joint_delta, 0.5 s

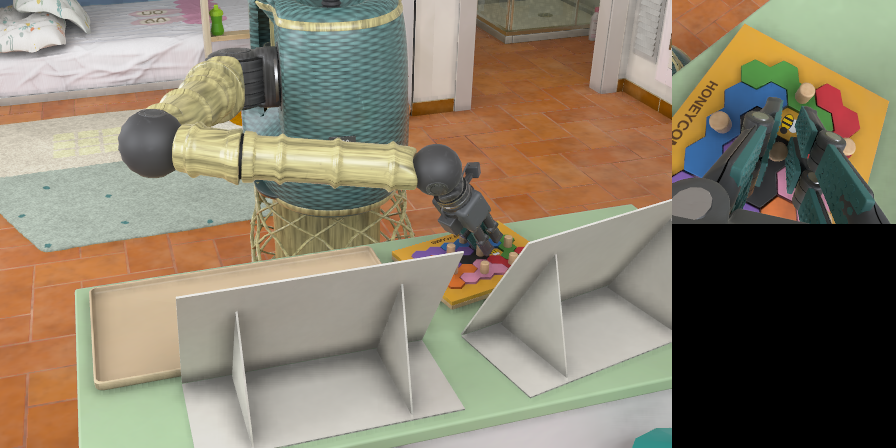R joints 98 21 84 104 123 57 -50, 587 215 57, -33 51 -79, 84 54 1, 15. Torso joints 412. Camera 1956 -236 853, -87 11 -47, 13 99 -2

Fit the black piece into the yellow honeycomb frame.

R500500500500500500500516
